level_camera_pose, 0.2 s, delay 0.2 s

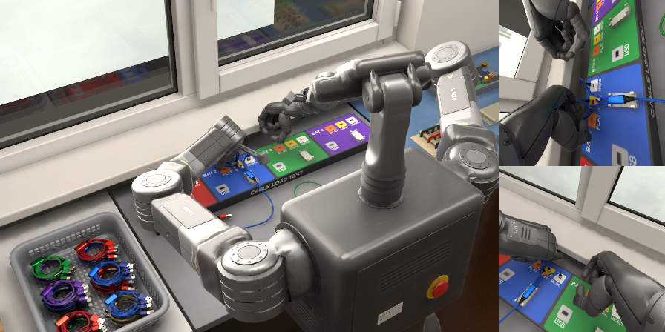R 56 1077 1314, -29 93 -23, -62 -1 78, 5, tips 18 32 107, 18 62 108, 6 43 74, -10 40 66, -21 39 59. L -64 1117 1268, -34 93 13, -35 0 -94, 10, tips 17 -29 106, 18 -64 108, 7 -44 74, -10 -40 66, -21 -39 59. Base. Camera 1160, 0 67 75, 100 0 0
R514769579471593477438499578005t500500500i500500500m500500500r500500500l500500500 L484779567466593513465500406010t500500500i500500500m500500500r500500500l500500500 B500500500

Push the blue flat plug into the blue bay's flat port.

R514769579471593477437499578005r500500499 L484783567466593513465500406009r500500499
